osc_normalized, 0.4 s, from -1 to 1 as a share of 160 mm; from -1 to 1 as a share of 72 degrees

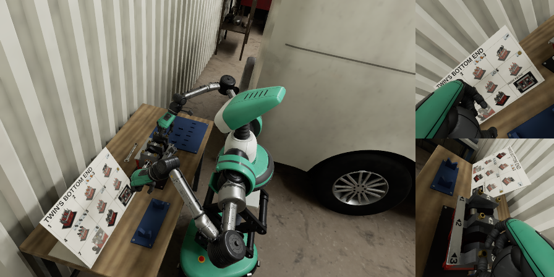R 450 -118 183, 1 -2 -100, 42 91 -1, 8, tips 18 30 107, 18 63 108, 7 44 74, -10 40 65, -21 39 59. L 380 339 282, 0 1 -100, -100 1 0, 22, tips 15 -21 124, 15 -72 125, 6 -43 74, -10 -40 66, -21 -39 60. Base. Camera 96 935 1112, 9 -77 -63, -96 -23 14

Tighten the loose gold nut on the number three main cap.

[-0.003, 0.009, -0.004, -0.002, 0.006, 0.639, 0.84, 0.000, 0.000, 0.000, 0.000, 0.000, 0.000, 0.000, 0.000, 0.000, 0.000, 0.000, 0.007, 0.000, 0.000, 0.000, 0.000, 0.000, 0.000, 0.000, 0.000, 0.000, 0.54, 0.000, 0.000, 0.000, 0.000, 0.000, 0.000, 0.000, 0.000, 0.000, 0.000, 0.000, 0.000, 0.000, 0.000, 0.000, 0.000, 0.000, 0.000]
